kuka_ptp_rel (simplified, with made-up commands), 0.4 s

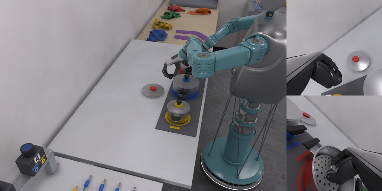R joints 66 36 -90 114 25 -68 74, 458 -83 903, 3 2 -100, 96 26 3, 26, tips 15 26 124, 21 67 125, 4 67 125. L joints 99 65 -102 131 49 -88 99, 440 300 1037, 0 0 -100, -86 -50 0, 21, tips 15 -28 124, 22 -64 125, 4 -64 126. Torso joints 364. Base. Camera -59 1418 1796, 42 -68 -60, -85 -52 0

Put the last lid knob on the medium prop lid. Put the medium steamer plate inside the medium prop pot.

R: PTP_REL {A1 4.08, A2 1.62, A3 2.87, A4 4.66, A5 5.78, A6 -4.29, A7 -1.56}
R: GRIP(26.1)
L: PTP_REL {A1 -0.45, A2 -6.11, A3 -2.41, A4 -6.30, A5 0.10, A6 -1.56, A7 7.13}
L: GRIP(6.3)
SET_torso({t1 -1.0})
